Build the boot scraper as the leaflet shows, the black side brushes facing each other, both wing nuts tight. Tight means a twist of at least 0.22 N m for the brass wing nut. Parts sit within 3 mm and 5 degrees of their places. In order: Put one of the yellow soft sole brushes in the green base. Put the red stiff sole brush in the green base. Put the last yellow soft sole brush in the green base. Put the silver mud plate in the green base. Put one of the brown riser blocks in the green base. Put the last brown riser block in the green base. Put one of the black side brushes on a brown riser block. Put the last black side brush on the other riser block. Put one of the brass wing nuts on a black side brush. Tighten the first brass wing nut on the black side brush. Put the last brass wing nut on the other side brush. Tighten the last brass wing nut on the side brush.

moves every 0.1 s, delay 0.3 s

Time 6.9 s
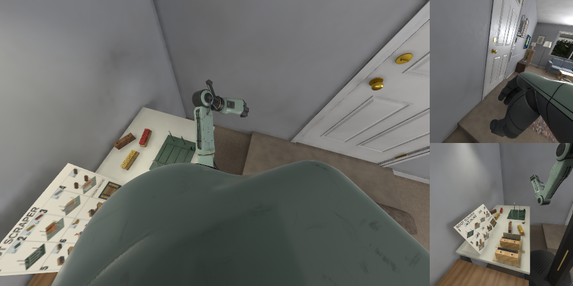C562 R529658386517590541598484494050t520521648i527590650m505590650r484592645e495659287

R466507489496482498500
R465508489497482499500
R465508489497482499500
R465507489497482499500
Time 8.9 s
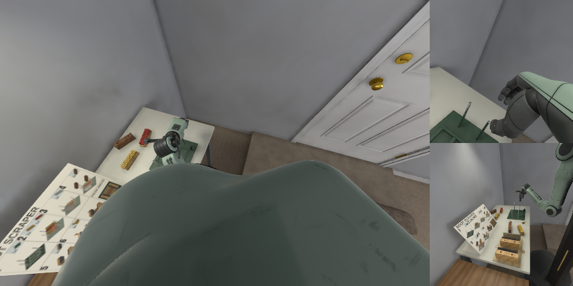C562 R451674360489595529521474594050t520521648i527590650m505590650r484592645e497667248

R464511489501481498500
R465511489501482498500
R465512490501482498500
R464511490501482498500
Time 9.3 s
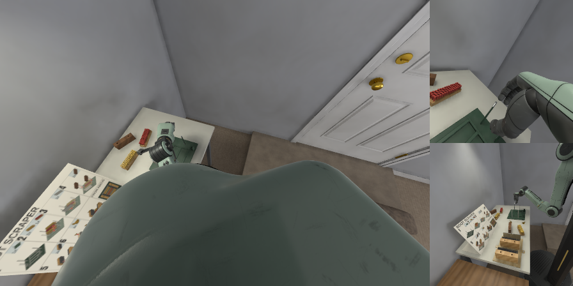C562 R433679353485595527489471595050t520521648i527590650m505590650r484592645e498667247

R464511490501482498500
R464512490501482498500
R464512490501482499500
R464512490501482499500
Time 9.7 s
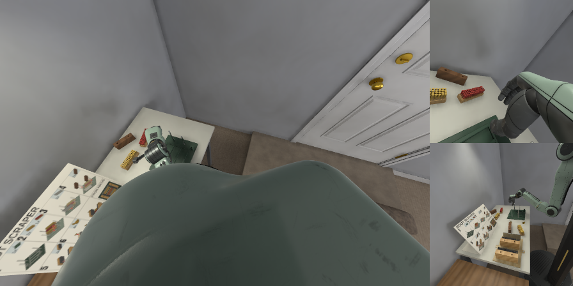C562 R417683348482595524462471588050t520521648i527590650m505590650r484592645e496667248

R464512490501482498500
R464512490501482498500
R464512490501481499500
R464513490501481499500
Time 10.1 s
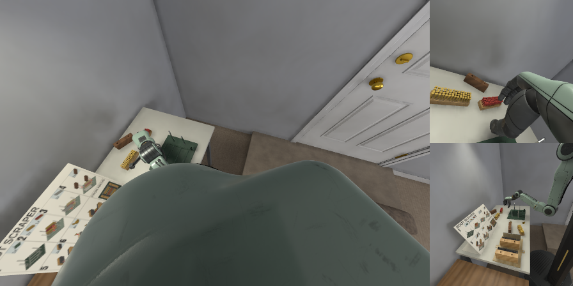C562 R401688343479596521438471573050t520521648i527590650m505590650r484592645e492667252

R465513490501482499500
R466513490501483499500
R467513491501484500500
R472512493501486500500
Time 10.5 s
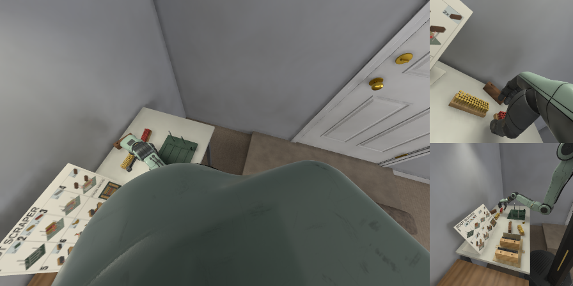C562 R385693337478596517419472552050t520521648i527590650m505590650r484592645e485666258

R479512495501489500500
R488511497500494500500
R496510499500498501500
R500507500
